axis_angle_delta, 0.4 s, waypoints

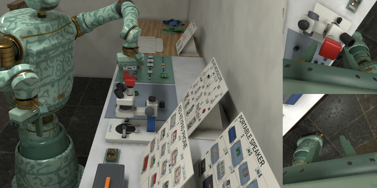R 437 -464 238, 0 0 -100, 0 -100 0, 53. L 524 38 272, 1 0 -100, -79 -62 -1, 65. Base. Camera 1117 -1066 826, -39 81 -44, 89 45 3

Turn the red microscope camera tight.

right position: 0.0 0.0 0.0; gripper: 5.3
left position: 0.1 0.0 0.1; rotation: 0.00 0.00 1.00 50.9
